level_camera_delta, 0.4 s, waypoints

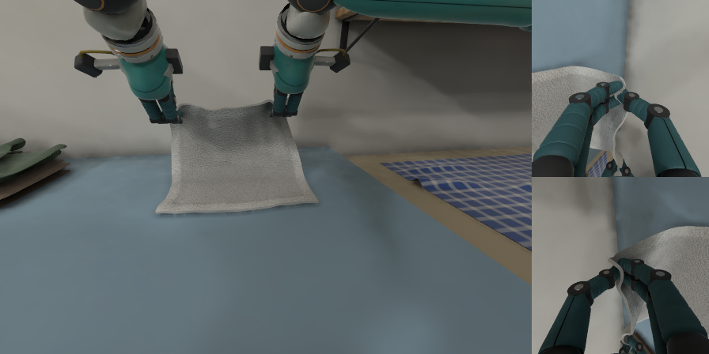R 25 54 478, -11 62 77, 8 78 -62, 0, tips 0 -5 146, 12 4 147, -12 5 147. L -166 59 444, -10 62 78, -9 -78 61, 0, tips 0 2 146, 12 -5 147, -12 -6 147. Base. Head -8 23. Camera 980, 0 39 92, 100 0 0

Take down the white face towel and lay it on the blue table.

R496518521497500500500t500529481i500476486m500476486 L497519521497500500500t500470480i500525486m500524487 B500500500
